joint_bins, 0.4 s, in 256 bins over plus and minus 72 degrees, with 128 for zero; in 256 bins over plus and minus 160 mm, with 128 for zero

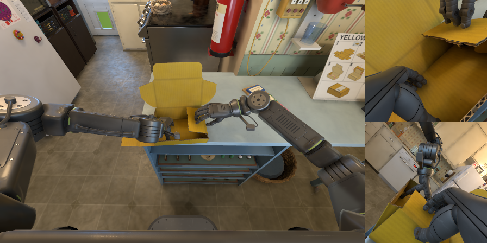R joints 40 45 -46 99 111 -58 -68, 489 -86 878, 8 45 -89, -4 89 45, 37, tips 13 22 104, 17 71 107, 3 72 105, -11 77 102, -24 79 90. L joints 81 37 -110 119 28 -64 100, 484 55 815, 2 -13 -99, -99 10 -3, 76, tips 14 5 105, 18 -83 105, 4 -85 105, -11 -84 102, -23 -82 89. Torso joints 680. Base. Head 0 52. Camera 145 1 1343, 60 0 -80, 0 -100 0

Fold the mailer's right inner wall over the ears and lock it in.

134 128 121 131 115 127 139 173 127 106 130 129 132 127 128 129 128 128 125 128 128 125 128 128 128 128 128 128 128 128 195 127 128 129 128 128 128 128 128 128 128 128 128 128 128 128 128 128 128 128 128 128
